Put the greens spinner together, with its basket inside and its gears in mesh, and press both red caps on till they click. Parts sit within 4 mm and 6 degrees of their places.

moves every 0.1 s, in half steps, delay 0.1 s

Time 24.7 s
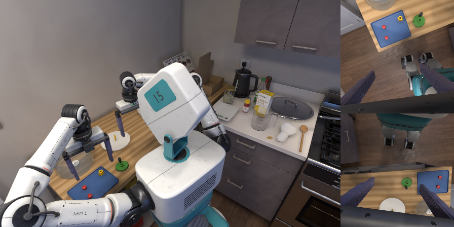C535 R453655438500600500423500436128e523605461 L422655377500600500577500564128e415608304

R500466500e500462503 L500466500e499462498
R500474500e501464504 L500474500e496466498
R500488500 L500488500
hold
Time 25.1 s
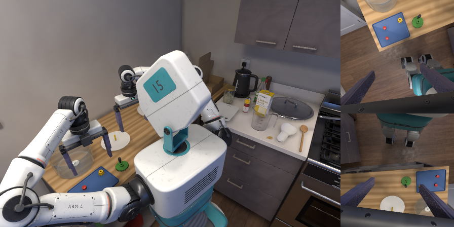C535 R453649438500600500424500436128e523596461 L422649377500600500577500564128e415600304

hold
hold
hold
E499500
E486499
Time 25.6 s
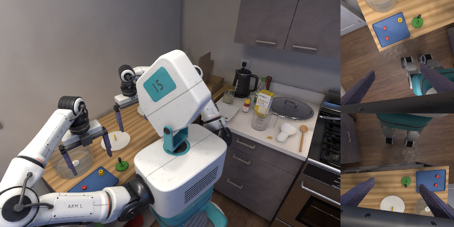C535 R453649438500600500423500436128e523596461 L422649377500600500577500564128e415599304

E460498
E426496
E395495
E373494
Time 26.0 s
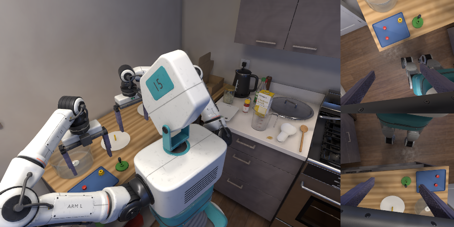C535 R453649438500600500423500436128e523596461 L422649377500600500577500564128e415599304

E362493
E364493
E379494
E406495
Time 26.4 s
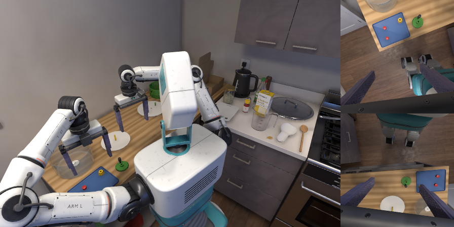C535 R453649438500600500423500436128e523596461 L422649377500600500577500564128e415599304

E441497
hold
hold
hold
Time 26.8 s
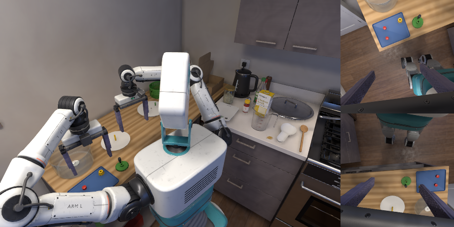C535 R453649438500600500423500436128e523596461 L422649377500600500577500564128e415599304

hold
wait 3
B500500496
B500500489
B500500480
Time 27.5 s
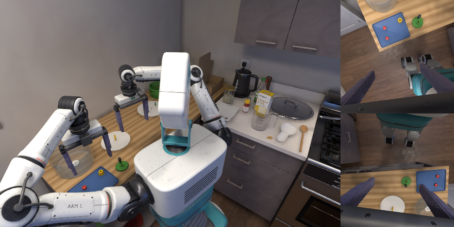C535 R453649438500600500423500436128e523596461 L422649377500600500577500564128e414599305

B500500470
L500500502 B500500461
R502500502 B500500453
B500500446
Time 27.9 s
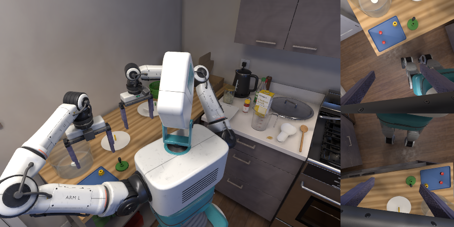C535 R459649443500600500418500443128e531596460 L423649385500600500582500557128e409599314

B500500440
B500500434
B500500429
L501500502 B500500426
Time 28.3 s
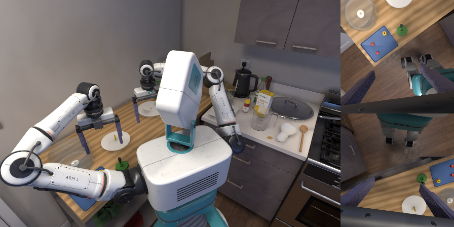C535 R474649452500600500409500459128e548596456 L428649402500600500591500541128e401599334

B500500424
B500500422
B500500421
B500500422
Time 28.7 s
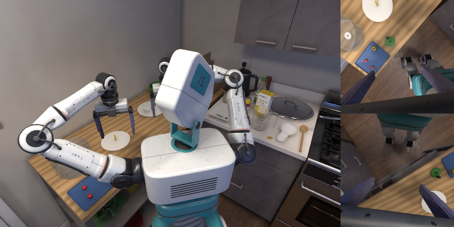C535 R495649459500600500402500482128e568596445 L439649422500600500598500518128e396599362

B500500424
B500500426
B500500430
B500500436
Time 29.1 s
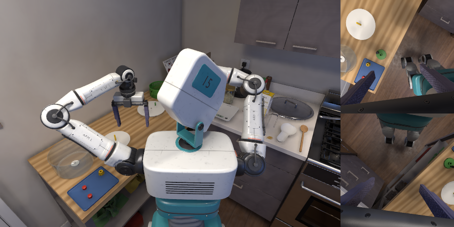C535 R518649461500600500400500506128e585596430 L454649438500600500600500494128e398599391

B500500442
B500500448
B500500456
L498500499 B500500464
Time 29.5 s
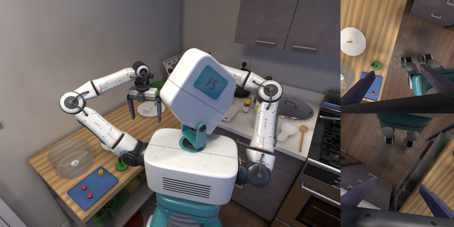C535 R535649459500600500403500524128e595596416 L468649449500600500597500476128e405599412

B500500473
B500500482
R497500501 B500500491
L498500499 B503500497
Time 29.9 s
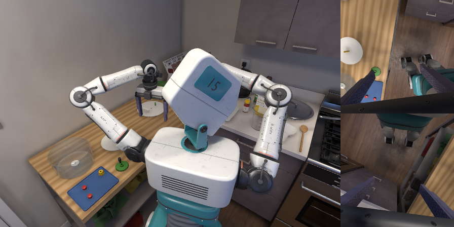C535 R543649457500600500405500533128e599596409 L475649452500600500594500467128e409599421

B512500500
B524500501
B536500501
B545500500
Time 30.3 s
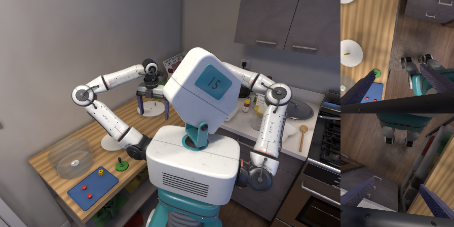C535 R544648461500600501406500533128e601596414 L476649457500600501594500467128e410599426

B553500500
B559500501
B562500501
B563500500
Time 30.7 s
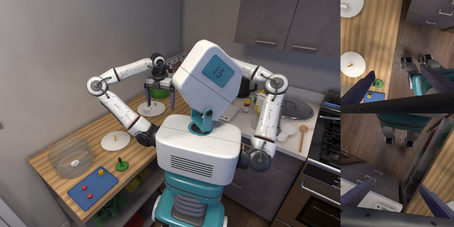C535 R552648483500600500406500533128e608596436 L484649479500600500594500467128e418599448

B562500500
B559500501
B553500501
B546500501
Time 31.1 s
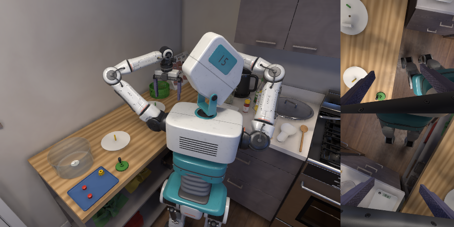C535 R561649510500600500405500533128e617596462 L493649505500600500594500467128e427599474

B537500500
B526500500
B514500500
B504500501
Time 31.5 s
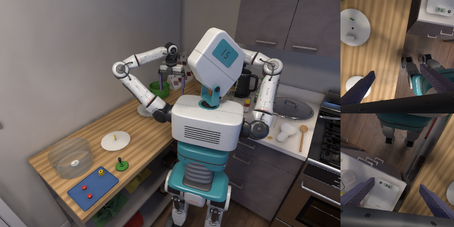C535 R567649527500600500405500533128e623596478 L499649522500600500594500467128e433599490

B500500504
B499500509
B500500514
B501500519
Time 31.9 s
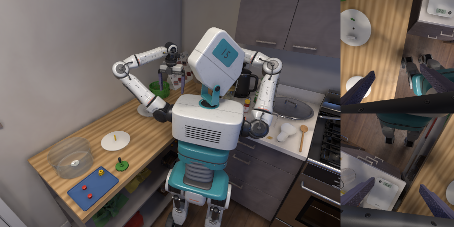C535 R565649527500600500405500531128e623596480 L498649521500600500595500468128e432599490

B501500524
B500500529
B500500533
R498500499 B500500538
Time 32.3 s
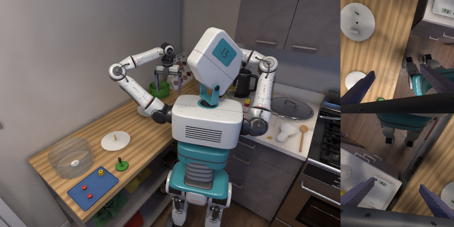C535 R559649529500600500403500524128e619596487 L492649519500600500597500475128e429599482

B500500543
L498500499 B500500547
B500500551
B500500555
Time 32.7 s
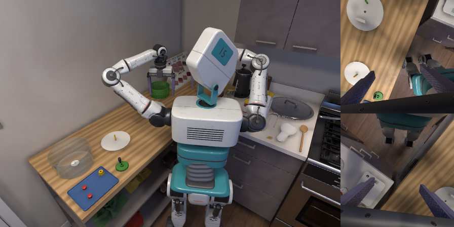C535 R547649531500600500401500511128e612596497 L482649512500600500599500488128e424599467

B500500559
B500500562
B500500565
B500500569
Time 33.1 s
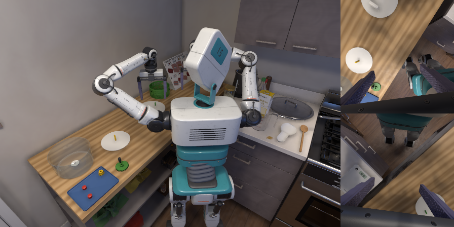C535 R530649531500600500400500493128e600596509 L469649500500600500600500507128e420600445

R498500501 B500500572
B500500574
R499500498 B500500576
B500500578
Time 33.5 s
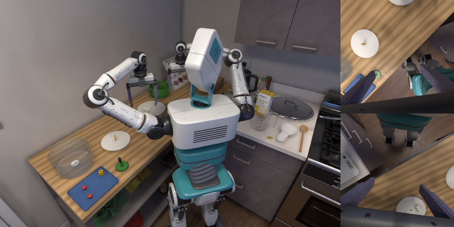C535 R509649527500600500404500471128e583596521 L457649483500600500596500529128e422600419

B500500580
B500500582
B500500583
B500500583
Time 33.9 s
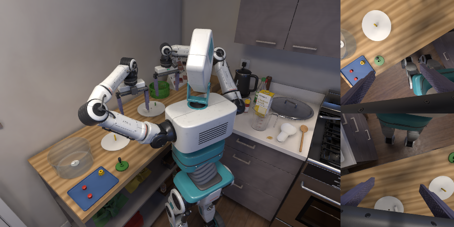C535 R488649516500600500414500448128e561596529 L449649461500600500586500551128e430600390

B500500583
B500500584
B500500584
B500500583
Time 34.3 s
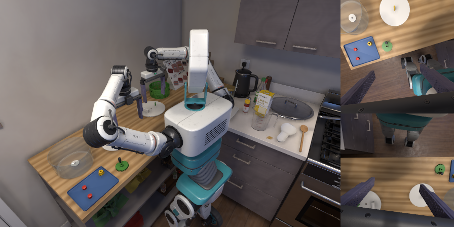C535 R470649500500600500431500428128e537596531 L446649437500600500570500572128e446600364

B500500582
B500500582
B500500580
B500500578
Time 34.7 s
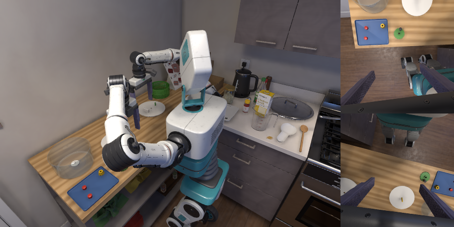C535 R456649481500600500452500413128e513596528 L450649413500600500549500587128e469600342

B500500576
B500500574
B500500572
B500500569
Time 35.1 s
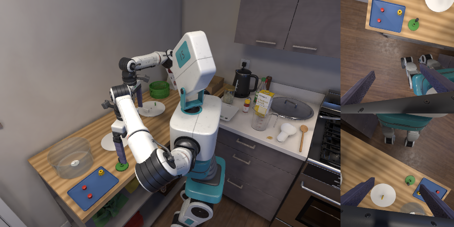C535 R449649460500600500474500404128e493596519 L458649392500600500527500596128e493600328

B500500566
B500500562
B500500559
B500500555
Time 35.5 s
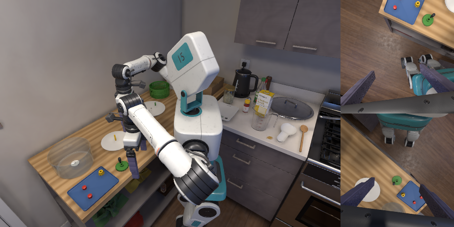C535 R446649440500600500494500400128e477596508 L469649377500600500506500600128e517600321

R499500502 B500500551
B500500547
B500500543
B500500538
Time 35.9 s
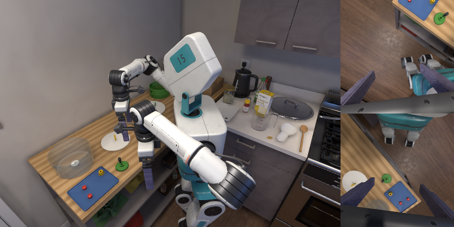C535 R447649427500600500509500400128e466596497 L479649367500600500492500600128e536600319

B500500534
B500500529
R501500502 B500500524
L498500501 B500500519
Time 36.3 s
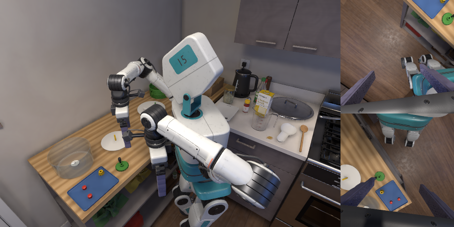C535 R449649415500600500521500402128e461596488 L488649360500600500479500598128e549600320

B500500514
R498500501 B500500509
hold
hold
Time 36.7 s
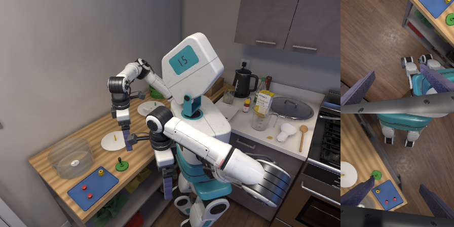C535 R450649412500600500526500403128e458596485 L492649358500600500475500597128e555599320

hold
hold
hold
R497508509500506500500
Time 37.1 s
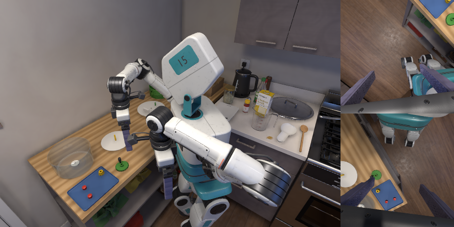C535 R450649412500600500526500403128e458596485 L492649358500600500475500597128e555599320

R493520522501514502500
R485536539502524503500
R478548555504536502460
R475556571502544503460e497504564
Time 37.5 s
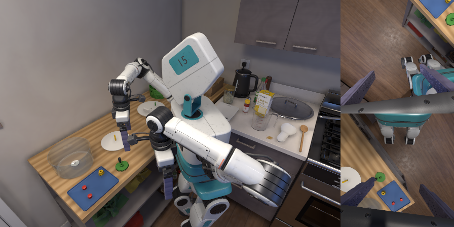C535 R447655418498600501511501401128e457596490 L492649358500600500475500597128e555599320

R474560581503548505460e502504573
R478558586503548505500e505506573
R480554590503548505460e509508573
R481552591503550505460e514510572
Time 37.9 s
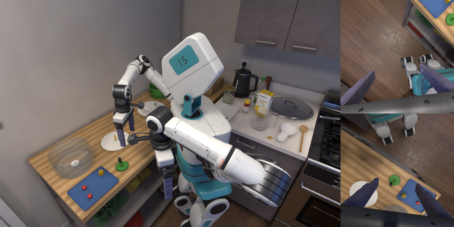C535 R442668436496600504475503403094e457598506 L492649358500600500475500597128e555599320

R483548595504550507461e516512573
R487542597503548508500e520514575
R490540598503548508500e526518576
R491538599503550508500e521534580
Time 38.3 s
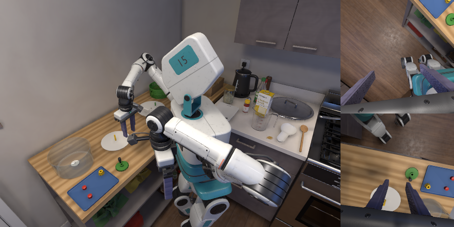C535 R439678458493599508440502420048e461600523 L492649358500600500475500597128e555599320

R492534601501550509500e519552583
R495530601501548509500e519568588
R497528602501548509500e525580586
R498526604501548509500e535582580
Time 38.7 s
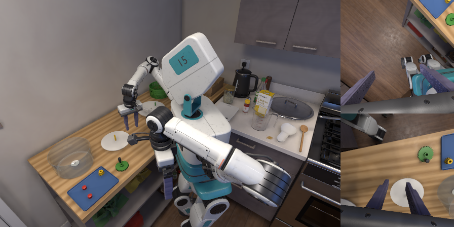C535 R437686480490599511415497448048e466612542 L492649358500600500475500597128e555599320

R500522605501550509500
R502520606501550509500
R503518608502548511500
R503514608500548512500
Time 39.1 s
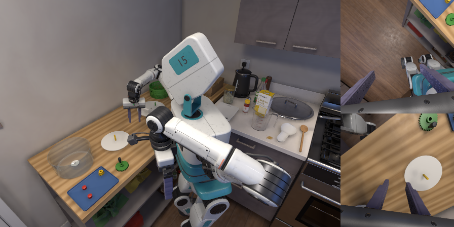C535 R437691504488598514402490484048e476632560 L492649358500600500475500597128e555599320

R503512608500548512500
R506512608500548512500e566596524
R508510607500548512500e573576517
R510508610499548513500e584550512
